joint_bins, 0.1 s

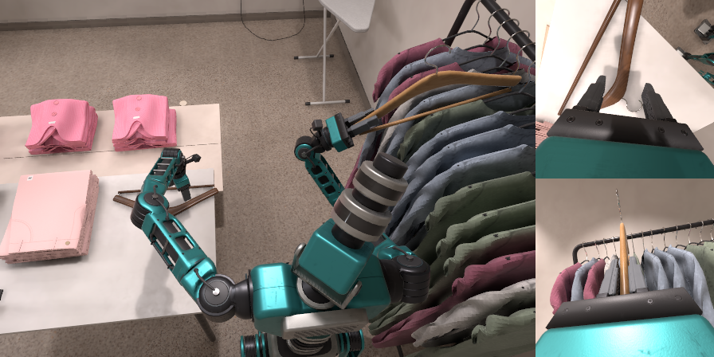R joints 52 -3 -32 92 -112 -93 -152, 455 -217 580, 0 -84 55, -100 1 1, 18. L joints 92 38 -124 52 -67 65 -56, 571 379 120, 1 0 -100, -90 -43 -1, 65. Torso joints 258. Camera -187 156 1253, 57 -8 -82, -11 -99 2

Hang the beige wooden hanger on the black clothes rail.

131 131 136 132 135 132 125 0 128 128 128 128 128 128 128 175 128
